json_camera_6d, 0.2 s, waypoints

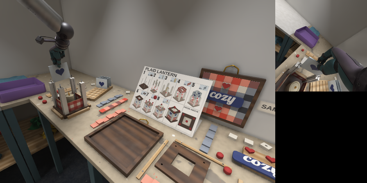R -465 -155 756, -14 82 55, -77 -44 45, 0, tips 15 39 124, 25 52 126, 7 53 125, -10 43 56, -22 41 51. Base. Camera 466, 4 -91 -41
{"arm": {"position": [-0.465, -0.155, 0.756], "rotation": [-0.615, 0.363, -0.700, -0.775, -0.441, 0.453], "gripper": 0.000, "thumb": [0.015, 0.039, 0.124], "index": [0.025, 0.052, 0.126], "middle": [0.007, 0.053, 0.125], "ring": [-0.010, 0.043, 0.056], "little": [-0.022, 0.041, 0.051]}, "base": [0.000, 0.000, 0.000]}

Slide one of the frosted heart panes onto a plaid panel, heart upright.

{"arm": {"position": [-0.464, -0.153, 0.756], "rotation": [-0.608, 0.341, -0.717, -0.778, -0.437, 0.452], "gripper": 0.000, "thumb": [0.017, 0.057, 0.117], "index": [0.022, 0.044, 0.122], "middle": [0.006, 0.043, 0.120], "ring": [-0.010, 0.043, 0.056], "little": [-0.022, 0.041, 0.051]}, "base": [0.000, 0.000, 0.000]}
